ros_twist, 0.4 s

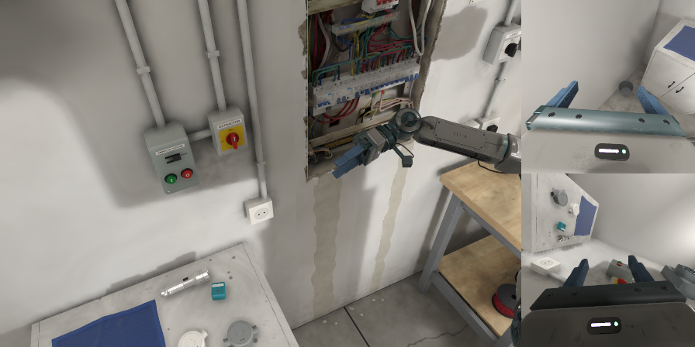R 551 -470 449, 63 73 -28, -12 45 88, 74. L 504 705 522, 76 12 -64, -6 -97 -25, 110. Camera 414 234 1103, 33 -65 -68, -92 -38 -9

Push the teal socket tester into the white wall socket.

right_twist: {linear: {x: 0.078, y: 0.027, z: -0.112}, angular: {x: 0.69, y: -0.13, z: -0.21}}
right_gripper: {position: 0.074}
left_twist: {linear: {x: 0.000, y: 0.000, z: 0.000}, angular: {x: 0.00, y: 0.00, z: 0.00}}
left_gripper: {position: 0.110}
